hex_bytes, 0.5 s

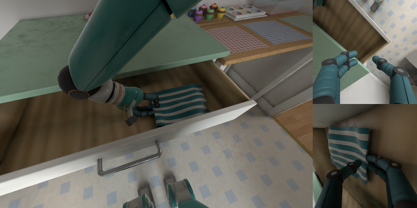R -12 336 200, 61 77 19, -74 64 -22, 12, tips 0 -16 145, 12 13 146, -12 13 145. L -399 72 31, 5 99 16, -54 16 -83, 34, tips 0 26 146, 12 -25 146, -12 -25 146. Base. Head -17 57. Camera 1031, 0 84 54, 100 0 0

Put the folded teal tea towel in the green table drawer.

7FC7FF7CA800800800BAE8007E27FF80085E7FE800854800800800800800800800BA0800800800800800800800800800800800800800800
